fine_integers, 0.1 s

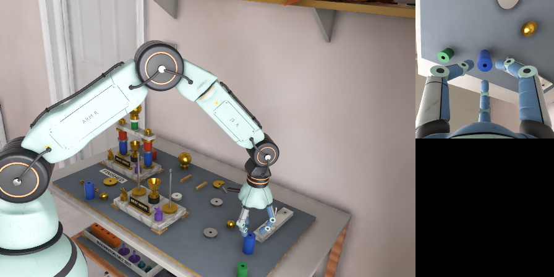R 424 -349 102, 0 0 -100, 100 -7 0, 46, tips 0 -31 146, 27 15 146, -27 16 147. Base. Camera -351 -727 754, 74 53 -41, 60 -80 6
42432,-34949,10193,-23010,-21356,28,4611,0,-3101,14642,2674,1523,14638,-2721,1564,14654,0,0,0

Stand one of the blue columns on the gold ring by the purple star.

42424,-34956,8224,-23010,-21355,27,3741,0,-2603,14641,2275,1322,14638,-2323,1364,14653,-1,13,0
